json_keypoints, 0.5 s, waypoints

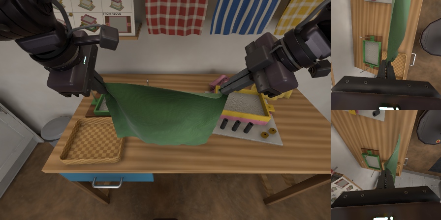R 415 -153 372, 29 50 -81, -94 0 -34, 2. L 416 155 372, 42 -9 -90, -91 0 -42, 2. Base. Head 0 47. Camera 134 -1 597, 68 0 -73, 0 -100 0
{"right": {"points": [380.4, -212.8, 469.4, 425.7, -152.5, 375.4, 405.3, -152.5, 368.0]}, "left": {"points": [365.5, 165.6, 480.7, 406.0, 155.0, 367.7, 425.7, 154.9, 376.9]}, "base": [0.0, 0.0, 0.000], "head": [-0.001, 0.820]}

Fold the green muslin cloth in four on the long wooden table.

{"right": {"points": [380.9, -213.4, 469.1, 425.3, -152.4, 375.2, 406.5, -152.4, 368.5]}, "left": {"points": [365.1, 164.5, 480.2, 406.7, 154.4, 367.6, 424.9, 154.5, 376.1]}}
